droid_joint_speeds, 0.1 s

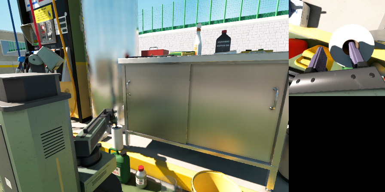R joints -27 53 53 0 -63 0, 575 263 255, 40 20 -89, 45 -89 0, 55. Torso joints 99. Base. Camera -429 -650 848, 86 47 -22, 48 -88 -2

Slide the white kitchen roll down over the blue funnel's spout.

[0.01, 0.038, 0.038, 0.04, -0.41, -0.02, 0.41, -0.002, 0.000, 0.000, 0.00]
